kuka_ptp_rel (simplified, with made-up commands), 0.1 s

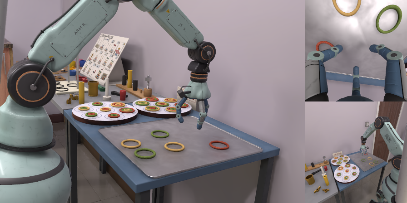R joints 14 28 93 3 51 -81, 500 -123 68, 0 1 -100, 42 91 1, 76, tips 0 -46 147, 40 23 147, -40 23 146. Torso joints 255. Base. Camera -294 -832 419, 62 74 -26, 78 -63 5

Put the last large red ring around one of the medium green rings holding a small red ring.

PTP_REL {A1 2.22, A2 1.76, A3 -2.83, A4 0.50, A5 1.30, A6 -3.41}
GRIP(76.0)
